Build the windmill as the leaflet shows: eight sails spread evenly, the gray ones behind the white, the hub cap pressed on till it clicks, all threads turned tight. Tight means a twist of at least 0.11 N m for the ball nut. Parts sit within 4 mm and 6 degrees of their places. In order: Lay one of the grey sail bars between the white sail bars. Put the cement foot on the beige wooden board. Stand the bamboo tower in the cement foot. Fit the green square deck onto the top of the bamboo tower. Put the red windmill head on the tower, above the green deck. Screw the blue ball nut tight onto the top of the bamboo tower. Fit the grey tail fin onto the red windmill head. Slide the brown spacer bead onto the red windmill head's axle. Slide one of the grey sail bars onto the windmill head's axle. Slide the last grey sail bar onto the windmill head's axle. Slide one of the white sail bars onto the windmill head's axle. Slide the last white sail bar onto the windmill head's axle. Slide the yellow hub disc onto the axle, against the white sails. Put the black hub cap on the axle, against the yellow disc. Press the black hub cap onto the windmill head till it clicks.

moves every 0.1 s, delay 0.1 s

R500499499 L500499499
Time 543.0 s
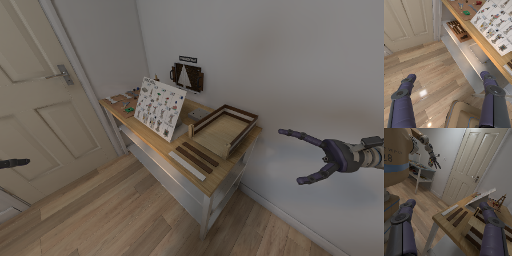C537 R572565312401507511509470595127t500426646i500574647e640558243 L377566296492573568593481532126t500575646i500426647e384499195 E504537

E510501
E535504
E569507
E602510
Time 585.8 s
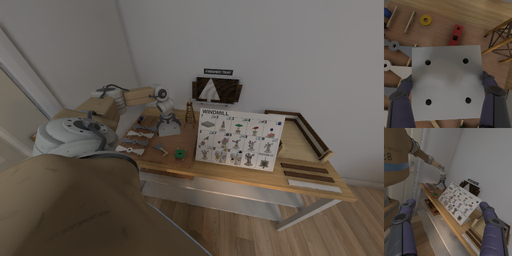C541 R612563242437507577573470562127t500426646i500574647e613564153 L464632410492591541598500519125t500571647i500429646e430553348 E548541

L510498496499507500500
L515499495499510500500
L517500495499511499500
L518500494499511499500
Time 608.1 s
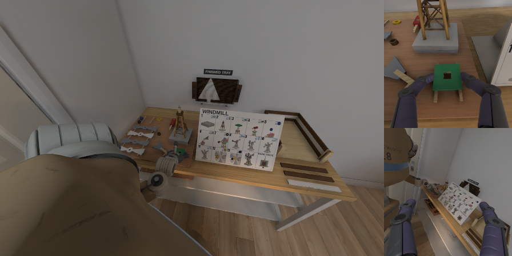C541 R612564242437507577573470562127t500426646i500574647e613564155 L484644368514562577598500482047t500531645i500467646e431606275 E548541

L497462508500506505500
L495455515501513510500
L495460516501514511500
L496473511501509508500
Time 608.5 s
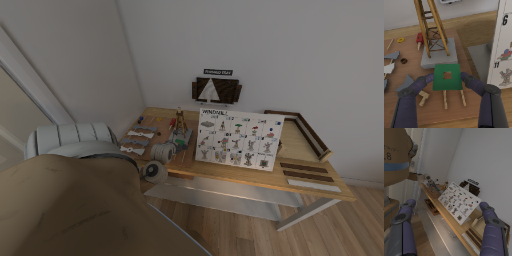C541 R612564242437507577573470562127t500426646i500574647e613564155 L482627373518563576594512468047t500531645i500467646e427605284 E548541

L497484505501505505500
L498488503501503503500
L498489503500503503500
L498489504501503504500e503500515
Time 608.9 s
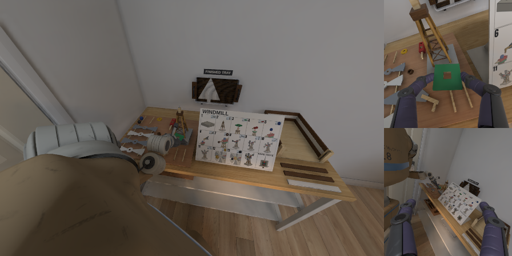C541 R612564242437507577573470562127t500426646i500574647e613564155 L482622374519563575591518462047t500531645i500467646e427605288 E548541

L497489503501503504500e504500518
L502486504501504503500e490489536
L504487503501504502500e466465566
L496490503500503504500e458445578
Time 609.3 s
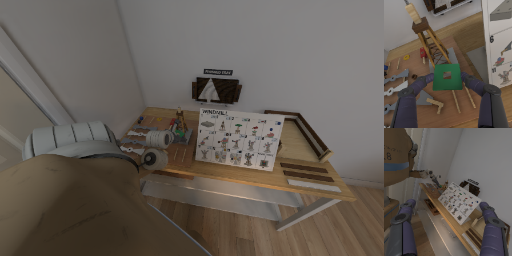C541 R612564242437507577573470562127t500426646i500574647e613565155 L483617376520563575588522458047t500531645i500467646e426603296 E548541

L490492502499502505500e472452557
L493489502499502505500e488469531
L495471506501505509500e488464530
L492451511503507515500e490458534
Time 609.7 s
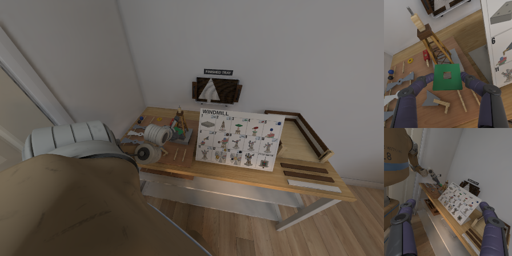C541 R612564242437507577573470562127t500426646i500574647e613565154 L481613377518564574585528455047t500531645i500467646e414585319 E548541

L488440518504504514500e500465531
L488439524504499508500e509479525
L492449532503492496500e520501517
L497463538500487484500e531520511
